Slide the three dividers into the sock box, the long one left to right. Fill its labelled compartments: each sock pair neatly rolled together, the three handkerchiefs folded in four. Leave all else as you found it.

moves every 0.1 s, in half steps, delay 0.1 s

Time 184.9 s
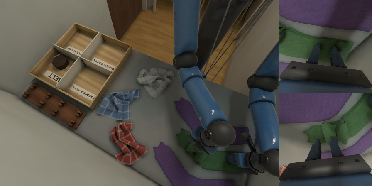C568 R552663261495599490567496426030e542626344 L599676242500600500600500493034e623632317

R439484566493496512500 L497490501
R435486569493496512500 L496490502
R436488567494496515500 L496490502
R438492563494496515500 L497492501
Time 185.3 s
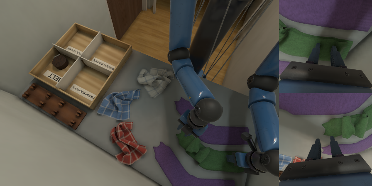C568 R539659275487598483570497429030e538635359 L598674242500600500600500493034e622632317

R442494561493494512500 L497494501
R446496557495494509500 L496496502
R447498555496492507500 L494496503
R450498554495492504500 L492496502
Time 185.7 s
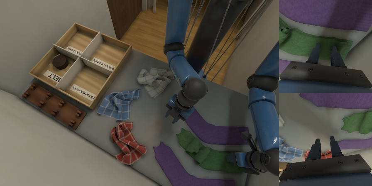C568 R526658288480595478573499432030e535639374 L597673243500600500600500493034e622632317

R450498554495492504500 L489496503
R447498555494490506500 L489498503
R447498555494490506500 L489498503
R449498556494492506500 L486498504
